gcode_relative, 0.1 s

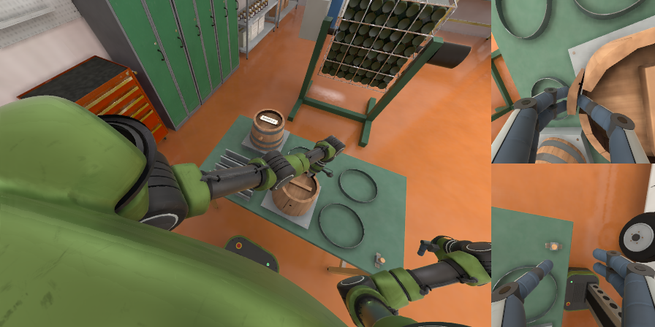R 428 -576 264, -23 -26 -94, -93 -24 30, 59, tips 0 -39 145, 12 37 146, -12 37 146. L 643 -84 198, 28 -11 -95, -89 34 -30, 9, tips 0 13 145, 12 -13 146, -12 -12 146. Base. Camera 95 30 1003, 44 25 -86, 50 -87 0

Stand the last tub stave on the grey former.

T1 G91 G1 X0.0 Y0.0 Z0.0 A0.0 B0.0 C0.0 S59.3
T2 G91 G1 X-2.1 Y1.1 Z-1.3 A0.0 B0.0 C0.0 S0.0
